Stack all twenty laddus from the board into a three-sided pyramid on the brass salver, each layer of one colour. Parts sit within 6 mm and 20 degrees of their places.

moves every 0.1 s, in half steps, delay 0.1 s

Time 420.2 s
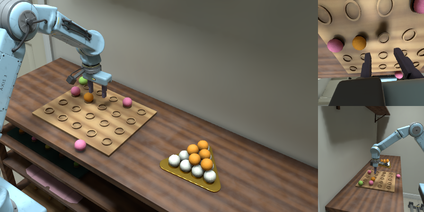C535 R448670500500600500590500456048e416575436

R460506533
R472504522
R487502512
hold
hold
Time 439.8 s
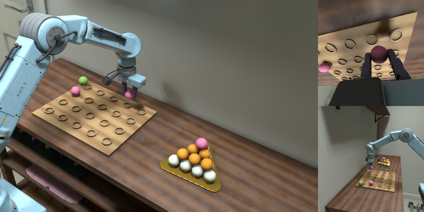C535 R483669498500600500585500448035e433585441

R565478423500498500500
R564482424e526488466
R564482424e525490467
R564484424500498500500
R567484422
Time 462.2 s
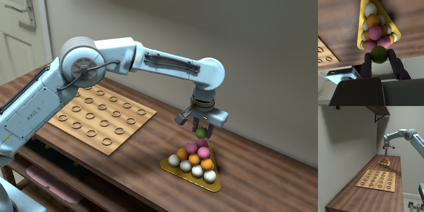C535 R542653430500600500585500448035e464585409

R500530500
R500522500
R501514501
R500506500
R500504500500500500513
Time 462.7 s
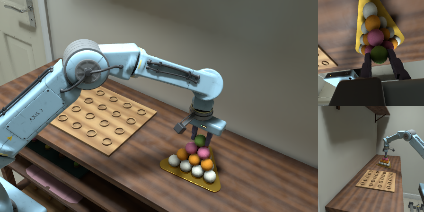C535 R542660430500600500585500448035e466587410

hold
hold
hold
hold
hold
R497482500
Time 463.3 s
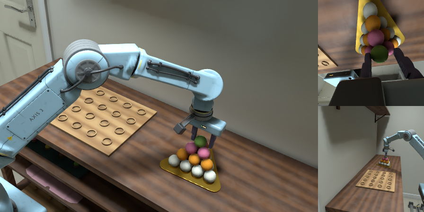C535 R542660430500600500585500448048e466587410

R496464501
R489446499
R478442493
R452446479
R430456469
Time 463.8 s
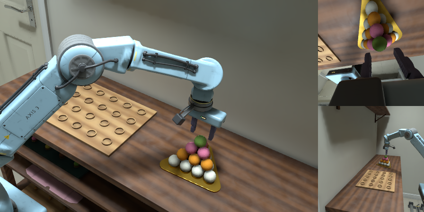C535 R540650430500600500585500448048e462583408

R427468469
R438480475
R454488482
R467492487
R483496493
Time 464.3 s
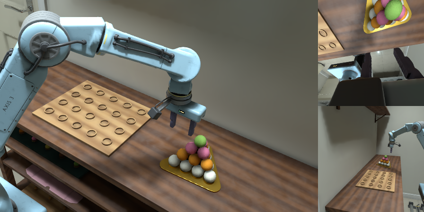C535 R524642423500600500585500448048e446569402

hold
hold
hold
hold
hold
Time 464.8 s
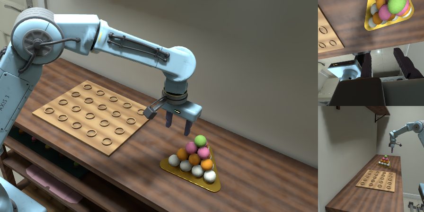C535 R521641422500600500585500448048e444568401

hold
hold
hold
hold
hold
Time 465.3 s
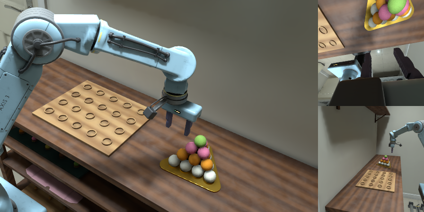C535 R521641422500600500585500448048e444568401

done
